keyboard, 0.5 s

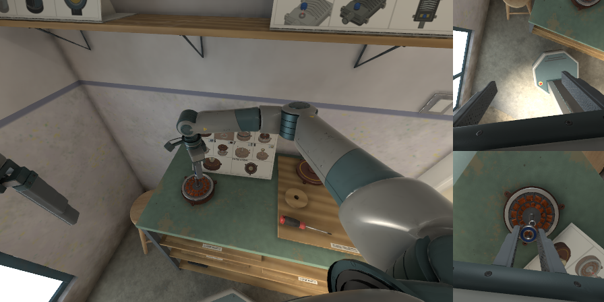R -122 592 466, 0 100 -1, -42 1 91, 34. L -358 316 122, 0 100 0, 96 0 29, 128. Base. Camera 1592, 0 70 71, 100 0 0

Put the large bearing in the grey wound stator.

R> a6 f5 x10
